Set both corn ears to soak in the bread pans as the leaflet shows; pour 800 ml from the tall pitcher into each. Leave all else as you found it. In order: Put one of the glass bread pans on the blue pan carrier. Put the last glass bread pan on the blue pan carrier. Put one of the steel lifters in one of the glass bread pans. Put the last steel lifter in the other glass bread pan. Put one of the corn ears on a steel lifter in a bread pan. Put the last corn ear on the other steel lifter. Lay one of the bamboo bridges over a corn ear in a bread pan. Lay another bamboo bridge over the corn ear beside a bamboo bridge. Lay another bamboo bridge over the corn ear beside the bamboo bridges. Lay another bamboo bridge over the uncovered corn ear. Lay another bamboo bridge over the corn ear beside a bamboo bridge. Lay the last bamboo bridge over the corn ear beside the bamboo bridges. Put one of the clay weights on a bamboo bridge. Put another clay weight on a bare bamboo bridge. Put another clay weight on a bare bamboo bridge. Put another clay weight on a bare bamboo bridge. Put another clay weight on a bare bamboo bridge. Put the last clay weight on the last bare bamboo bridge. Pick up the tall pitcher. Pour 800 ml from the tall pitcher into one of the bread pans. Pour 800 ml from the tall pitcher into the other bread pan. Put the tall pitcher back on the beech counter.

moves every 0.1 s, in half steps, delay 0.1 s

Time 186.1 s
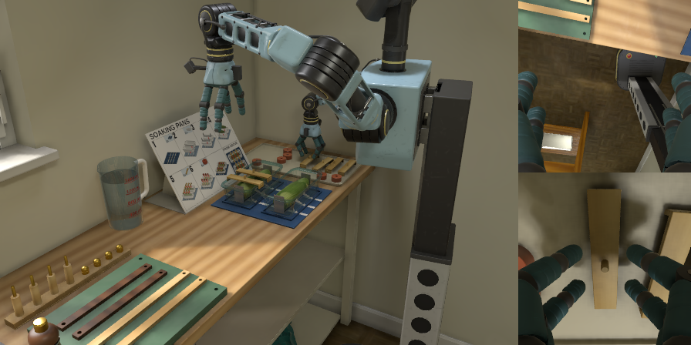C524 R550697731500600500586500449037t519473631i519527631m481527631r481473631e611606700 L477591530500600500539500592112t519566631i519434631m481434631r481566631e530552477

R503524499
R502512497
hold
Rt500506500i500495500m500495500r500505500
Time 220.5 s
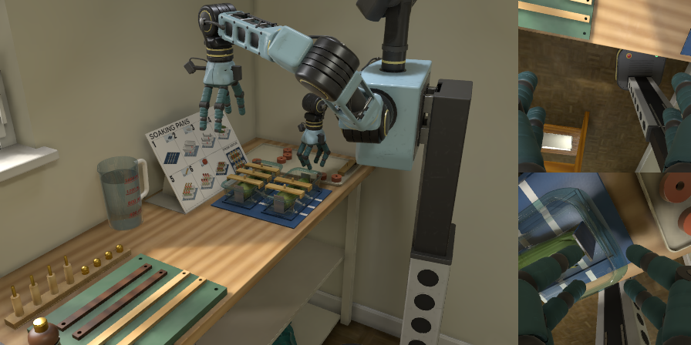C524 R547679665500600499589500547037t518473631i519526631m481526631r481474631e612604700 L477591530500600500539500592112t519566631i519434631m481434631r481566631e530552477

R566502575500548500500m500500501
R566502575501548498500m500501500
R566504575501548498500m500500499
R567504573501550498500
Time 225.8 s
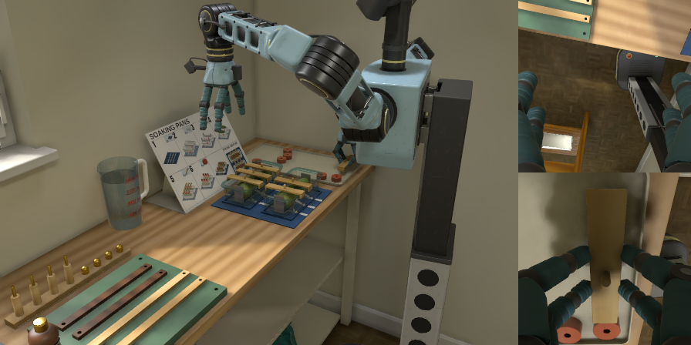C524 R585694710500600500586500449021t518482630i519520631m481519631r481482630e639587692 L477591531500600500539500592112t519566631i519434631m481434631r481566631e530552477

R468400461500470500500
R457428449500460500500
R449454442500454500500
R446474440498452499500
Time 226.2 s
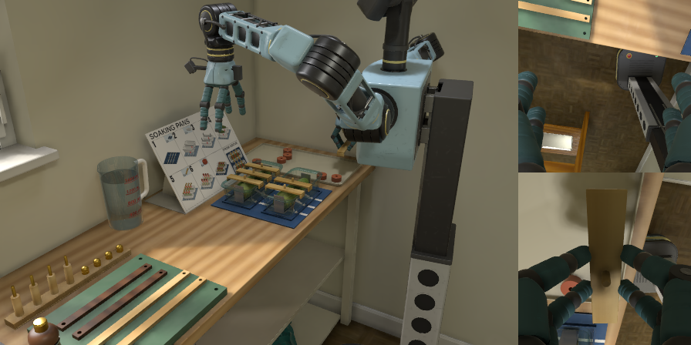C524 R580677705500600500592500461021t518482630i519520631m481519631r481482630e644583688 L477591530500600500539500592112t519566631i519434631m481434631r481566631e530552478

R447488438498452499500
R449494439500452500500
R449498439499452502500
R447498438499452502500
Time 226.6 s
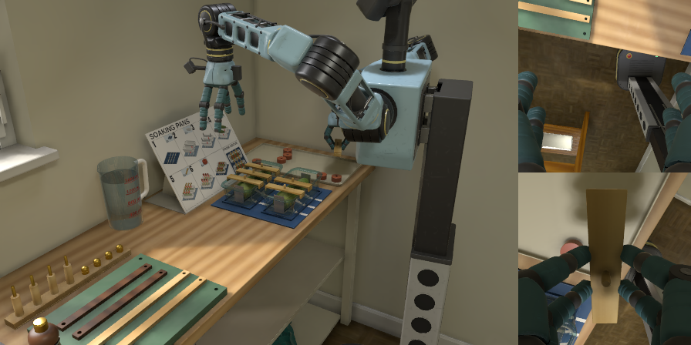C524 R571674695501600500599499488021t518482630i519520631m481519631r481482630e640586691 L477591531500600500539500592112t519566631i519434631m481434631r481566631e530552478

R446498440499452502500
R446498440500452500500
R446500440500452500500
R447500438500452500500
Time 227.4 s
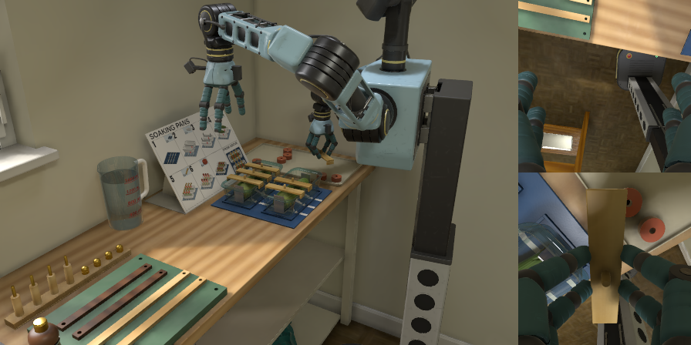C524 R553674675500600500590500543021t518482630i519520631m481519631r481482630e622598699 L477591530500600500539500592112t519566631i519434631m481434631r481566631e530552477

R448500441500452500500e425538507
R446500440502452501500e420532503
R447502438502452501500
R449504439499452502500t500522490i500463478
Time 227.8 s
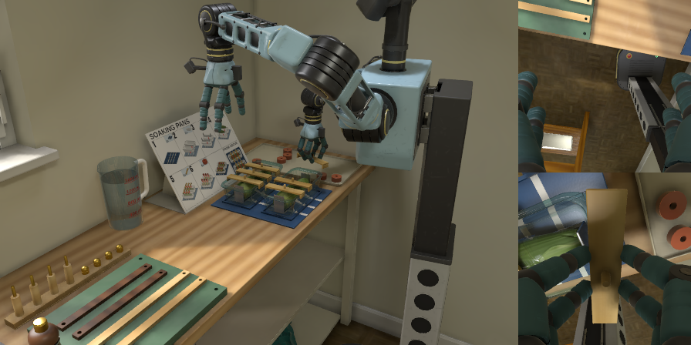C524 R543674665500600500575500566021t518482630i519520631m481519631r481482630e609604700 L477591530500600500539500592112t519566631i519434631m481434631r481566631e530552477

R451510443499456502500
R462524455499466502500
R474534469499476502500
R489530484
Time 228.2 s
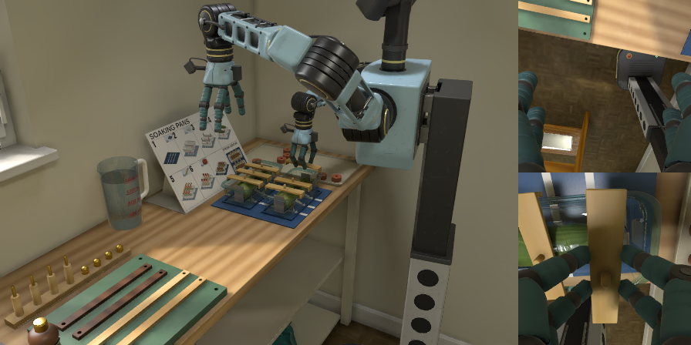C524 R535676655500600500555500583021t518482630i519520630m481519631r481482630e597610699 L476591530500600500539500592112t519566631i519434631m481434631r481566631e530552477

hold
hold
hold
hold
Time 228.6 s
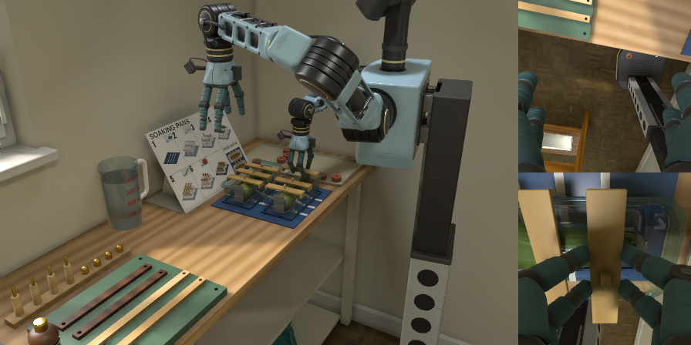C524 R533680653500600500551500586021t518482630i519520630m481519631r481482630e594612698 L477591530500600500539500592112t519566631i519434631m481434631r481566631e530552477

hold
hold
R502500501
R503500502
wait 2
R503498499
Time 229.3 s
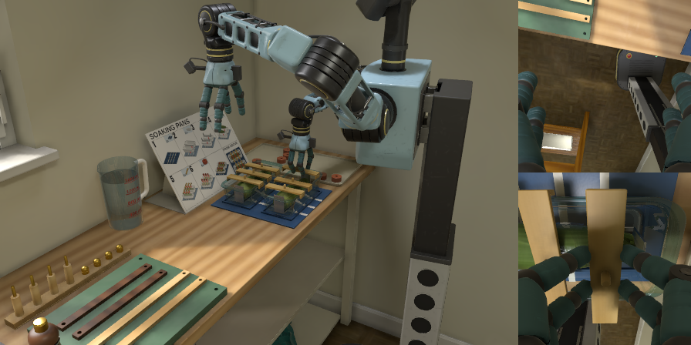C524 R533680654500600500551500586021t518482630i519520630m481519631r481482630e595612698 L477591530500600500539500592112t519566631i519434631m481434631r481566631e530552477

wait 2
R501510498501498498500
R499522497501496498500
R499532497i500462477m500462478
R500532500
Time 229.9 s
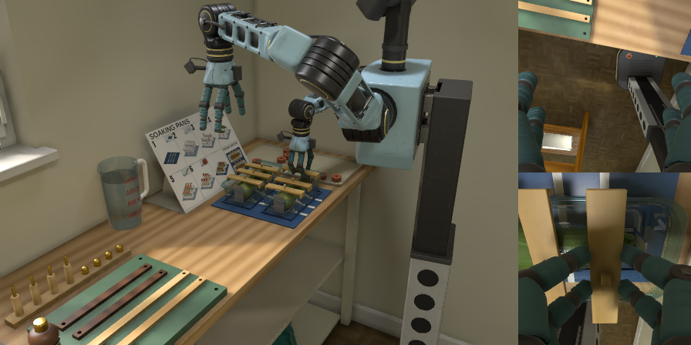C524 R533681653500600500550500587021t518482630i519520630m481519631r481482630e594612698 L477591530500600500539500592112t519566631i519434631m481434631r481566631e530552477

R503522499
hold
hold
hold
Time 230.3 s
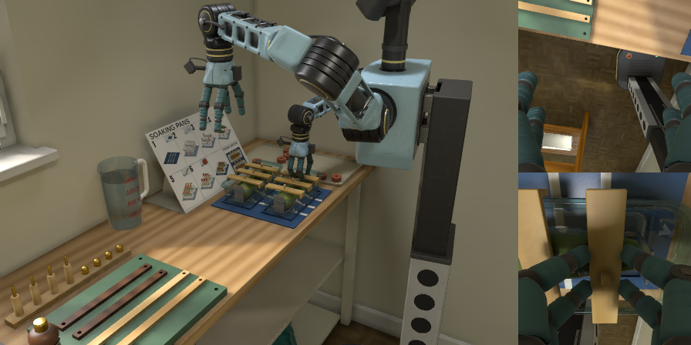C524 R533685653501600500549500587021t518482630i519520630m481519631r481482630e593614697 L476591530500600500539500592112t519566631i519434631m481434631r481566631e530552477

Rt500517493i500470485m500470485r500528486
Rt500506498i500489496m500489496r500510496
Rt500499500i500501500m500501500r500499500
Rt500497500i500503500m500503500r500497500
Rt500496500i500505500m500505500r500496500
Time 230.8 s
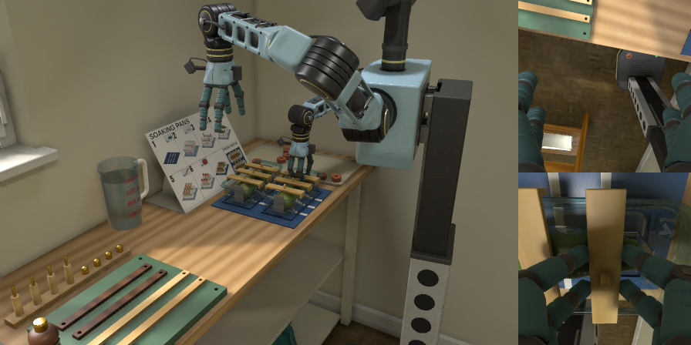C524 R533685653501600500549500587025t518480630i519521631m481521631r481480630e593614697 L477591530500600500539500592112t519566631i519434631m481434631r481566631e530552477

Rt500494500i500506500m500506500r500494500
Rt500494500i500504500
Rt500496501r500496501
R502496501
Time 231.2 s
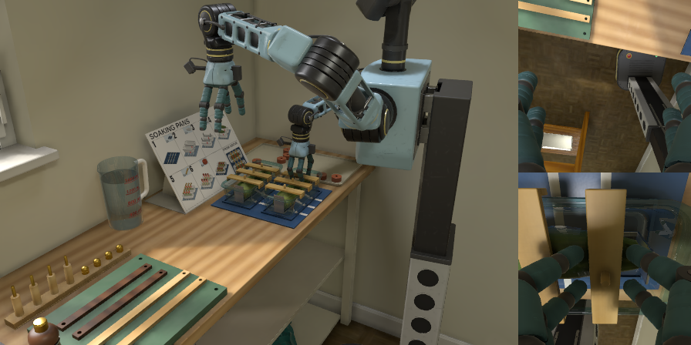C524 R533685653501600500549500587037t518474630i519527631m481526631r481474630e593614697 L477591530500600500539500592112t519566631i519434631m481434631r481566631e530552477

R502478501
R498458506502502501500
R486452526502512501500
R471458550500522500500
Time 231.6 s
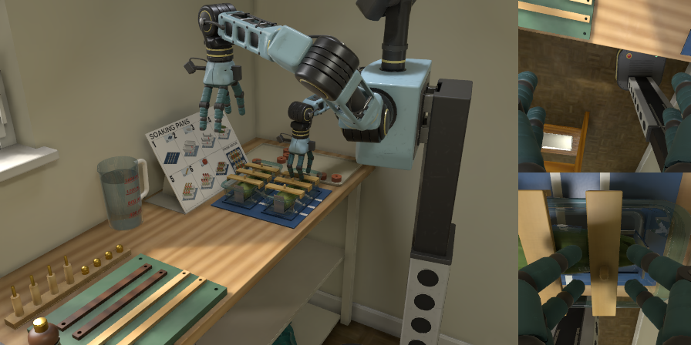C524 R533681654500600500550500587038t518473631i519527631m481527631r481473631e594613698 L477591530500600500539500592112t519566631i519434631m481434631r481566631e530552477

R456474576500534500500
R448486590500542500500
R449494595500546500500
R452496595502546501500
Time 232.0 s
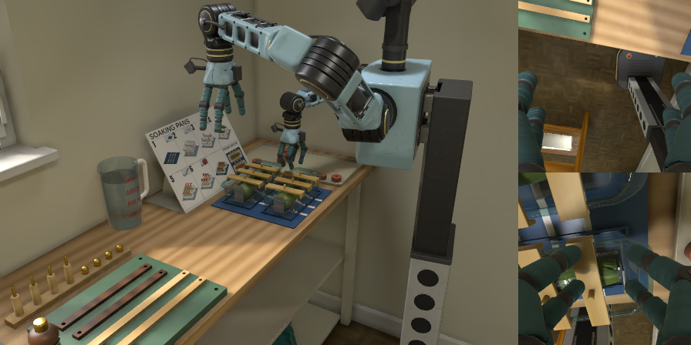C524 R525677666501600500566499575038t518473631i519527631m481527631r481473631e594610698 L477591530500600500539500592112t519566631i519434631m481434631r481566631e530552477

R459498590502546501500
R467498586502546501500
R473500583502546501500
R478498579502546501500
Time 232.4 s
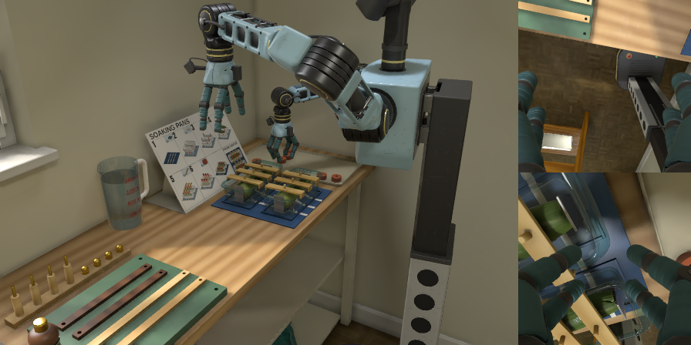C524 R518677682501600500584499555038t518473631i519527631m481527631r481473631e592610698 L477591530500600500539500592112t519566631i519434631m481434631r481566631e530552477

R485498576502548501500
R491498570502548501500
R499500565502546501500
R505500563502546501500t500501500i500499500m500499500r500502500
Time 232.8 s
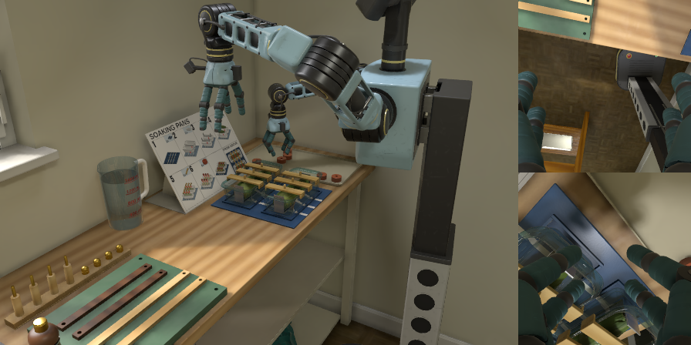C524 R515677694501600500595499530038t518473631i519527631m481527631r481473631e591610698 L476591530500600500539500592112t519566631i519434631m481434631r481566631e530552477

R513502558502546501500i500500501r500501500
R517506551502544501500
R514520537502534501500
R511530524502524501500
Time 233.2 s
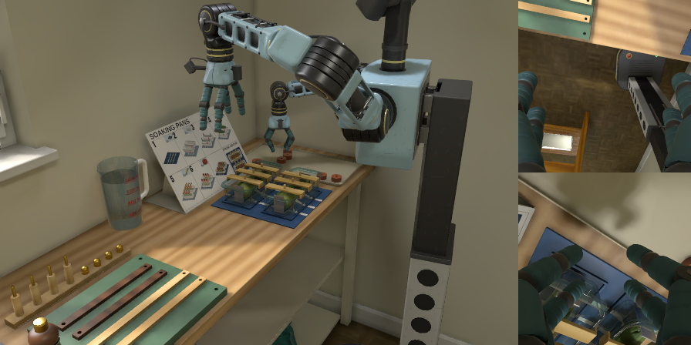C524 R517678704500600500600500504037t518474631i519527631m481527631r481474631e592610698 L477591530500600500539500592112t519566631i519434631m481434631r481566631e530552477

R507528512
hold
hold
hold
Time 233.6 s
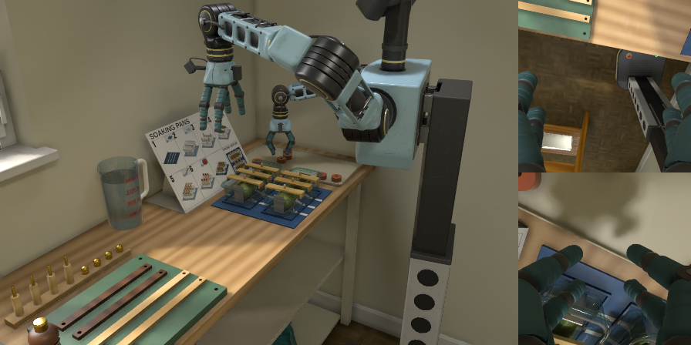C524 R518682706500600500600500496037t518474631i519527632m481526631r481474631e592611698 L477591530500600500539500592112t519566631i519434631m481434631r481566631e530552477

hold
B500499501
B503491511
B508477526
B512466539
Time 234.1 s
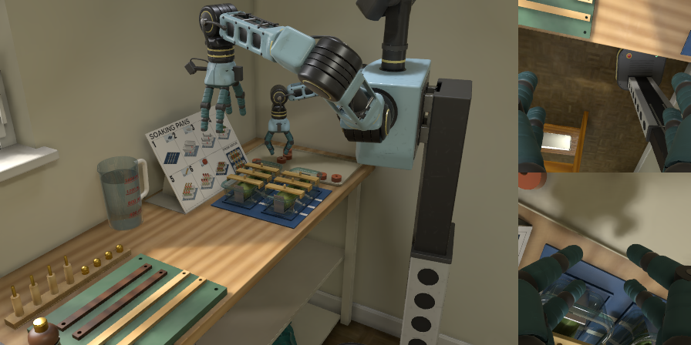C524 R515681706500600501600500499037t518474631i519527632m481526631r481474631e591611699 L478591529500600501536499593112t519566631i519434631m481434631r481566631e531552478

B512464541
B509471533
B505486516
hold
